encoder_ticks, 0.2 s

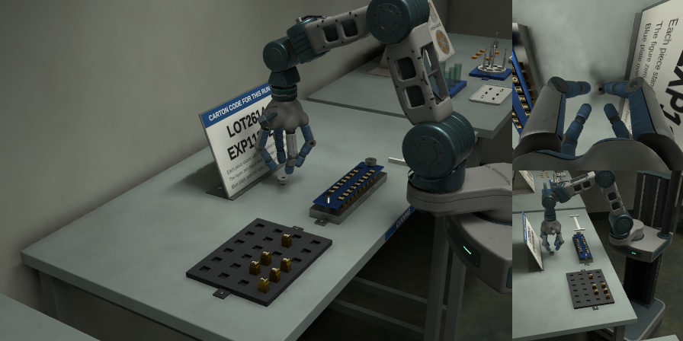R joints -5 48 15 105 1 60 39, 494 -237 958, -1 0 -100, 13 -99 0, 41, tips 0 -30 158, 29 0 158, 0 30 158, -30 0 157. Torso joints 578. Base. Camera 706 1186 1604, -9 -90 -42, -99 11 -3
1986,2598,2223,3240,2054,2733,2496,41,0,-30,158,29,0,158,0,30,158,-30,0,157,578,0,0,2048

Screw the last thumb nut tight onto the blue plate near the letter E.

1985,2596,2234,3240,2051,2719,2504,40,0,-30,158,29,0,158,0,30,158,-30,0,157,578,0,0,2048
